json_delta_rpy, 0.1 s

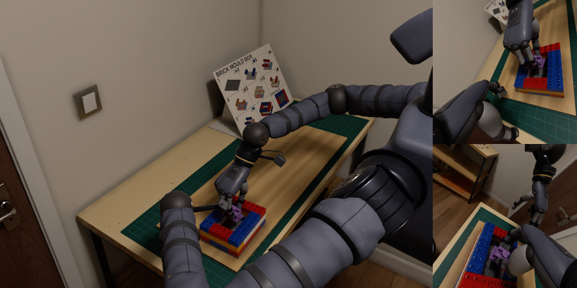R 454 122 100, 0 0 -100, 5 100 0, 20, tips 15 28 124, 24 63 125, 6 63 125, -10 43 56, -22 42 51. L 480 280 106, 0 0 -100, -77 64 0, 76, tips 15 -1 124, 24 -92 126, 6 -92 125, -10 -40 66, -22 -39 60. Camera -77 727 852, 58 -60 -55, -73 -68 -4

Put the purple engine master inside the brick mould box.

{"right": {"position": {"x": 0.1, "y": 0.3, "z": -12.2}, "grip": 0.06}}
